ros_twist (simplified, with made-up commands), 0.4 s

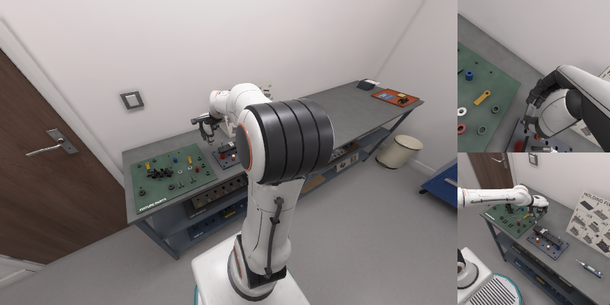R 626 -89 129, -2 1 -100, 100 0 -2, 27, tips 22 42 176, 34 89 178, 9 91 177, -15 61 79, -31 60 72. Base. Head -28 45. Camera 14 117 658, 63 -34 -70, -47 -88 0

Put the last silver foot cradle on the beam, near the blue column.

twist: {linear: {x: -0.004, y: -0.224, z: 0.008}, angular: {x: 0.00, y: 0.02, z: -0.03}}
gripper: {position: 0.012}
thumb: {thumb_x: 0.000, thumb_y: 0.000, thumb_z: 0.000}
index: {index_x: 0.000, index_y: 0.000, index_z: 0.000}
middle: {middle_x: 0.000, middle_y: 0.000, middle_z: 0.000}
ring: {ring_x: 0.000, ring_y: 0.000, ring_z: 0.000}
little: {little_x: 0.000, little_y: 0.000, little_z: 0.000}
cmd_vel: {linear: {x: 0.000, y: 0.000}, angular: {z: 0.000}}
head: {pan: 0.00, tilt: 0.00}
